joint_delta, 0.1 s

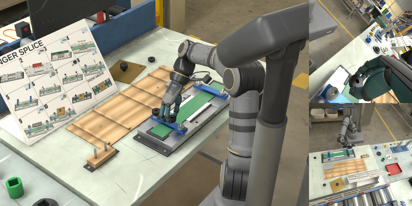R joints 62 19 32 95 23 87 -122, 387 -128 93, 0 0 -100, 5 100 0, 22, tips 12 23 104, 20 58 105, 5 57 105. Torso joints 426. Base. Camera -304 761 953, 53 -62 -58, -77 -64 -2

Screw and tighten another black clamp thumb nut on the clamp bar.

R511538495466438563407485t501510497i499495499m500496498 B500500500
